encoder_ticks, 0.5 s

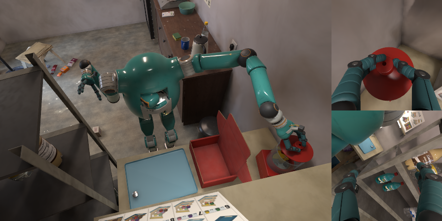R joints -13 5 144 138 147 -115 10, 1 -374 301, 97 5 -23, 22 -47 86, 126, tips 0 -75 146, 12 74 147, -12 74 147. L joints 120 82 -115 81 -118 57 -27, 643 559 332, 60 54 -59, 53 -82 -20, 22, tips 0 21 145, 12 -9 142, -12 -27 147. Torso joints 472. Base. Camera 849 -73 1132, -58 11 -81, 26 97 -6
1901,2104,3685,3621,3716,738,2161,126,0,-75,146,12,74,147,-12,74,147,3411,2982,739,2968,709,2693,1746,22,0,21,145,12,-9,142,-12,-27,147,472,0,0,2048

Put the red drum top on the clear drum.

1901,2104,3684,3622,3715,738,2161,126,0,-75,146,12,74,147,-12,74,147,3390,2980,737,2977,688,2680,1775,7,0,6,140,12,-9,142,-12,-4,139,473,0,0,2048
